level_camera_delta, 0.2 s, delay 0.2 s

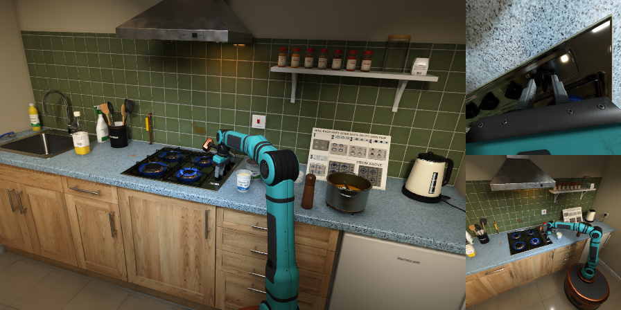R -54 683 1492, -15 98 9, -54 0 -84, 32. Base. Camera 720, 1 36 93, 100 -3 0

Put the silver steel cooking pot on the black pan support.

R516464495500510499500 B500500500
